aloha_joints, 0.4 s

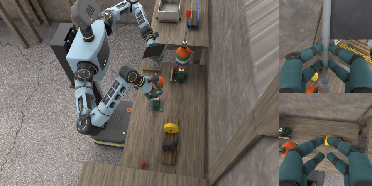R joints 73 72 -40 125 -94 92 -48, 465 -255 1169, 54 17 -83, 16 -98 -9, 4, tips 19 -10 131, 19 10 131, -19 10 131, -19 -10 131. L joints 70 67 -78 135 -128 11 -44, 447 15 1131, 47 -87 -15, -82 -49 29, 5, tips 19 11 130, 19 -11 131, -19 -11 131, -19 10 130. Torso joints 714. Base. Camera 556 -884 2125, -16 53 -83, 98 16 -8
[1.229, 1.164, -1.358, 2.354, -2.240, 0.196, -0.770, 0.05, 0.019, 0.011, 0.130, 0.019, -0.011, 0.131, -0.019, -0.011, 0.131, -0.019, 0.010, 0.130, 1.271, 1.250, -0.701, 2.188, -1.646, 1.604, -0.837, 0.04, 0.019, -0.010, 0.131, 0.019, 0.010, 0.131, -0.019, 0.010, 0.131, -0.019, -0.010, 0.131, 0.714, 0.000, 0.000, 0.000]

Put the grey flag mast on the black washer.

[1.288, 1.172, -1.523, 2.326, -2.320, -0.073, -1.033, 0.00, 0.019, -0.001, 0.124, 0.019, 0.009, 0.120, -0.019, 0.007, 0.121, -0.019, -0.009, 0.121, 1.271, 1.250, -0.701, 2.188, -1.646, 1.604, -0.837, 0.04, 0.019, -0.010, 0.131, 0.019, 0.010, 0.131, -0.019, 0.010, 0.131, -0.019, -0.010, 0.131, 0.714, 0.000, 0.000, 0.000]
